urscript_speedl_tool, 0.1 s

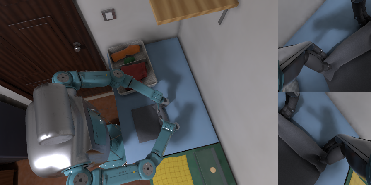R 127 1223 198, -32 94 -10, 89 34 30, 16, tips 16 29 125, 21 61 126, 4 59 126. L 73 1225 368, -32 94 -11, -89 -34 -30, 17, tips 15 -27 125, 21 -58 127, 4 -59 126. Base. Camera 2044, -7 93 37, 100 7 0

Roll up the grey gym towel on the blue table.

speedl(in_tool([-0.002, 0.000, 0.006, 0.00, 0.00, 0.00]), a=5) # right
rq_move(254) # right
set_thumb([0.000, -0.041, -0.007]) # right
set_index([0.001, -0.017, -0.007]) # right
set_middle([-0.001, -0.025, -0.003]) # right
speedl(in_tool([0.009, 0.008, 0.007, 0.00, 0.00, 0.00]), a=5) # left
rq_move(253) # left
set_thumb([0.000, 0.000, 0.000]) # left
set_index([0.001, 0.025, -0.007]) # left
set_middle([0.000, 0.024, 0.003]) # left
set_base([0.000, 0.000, 0.00])
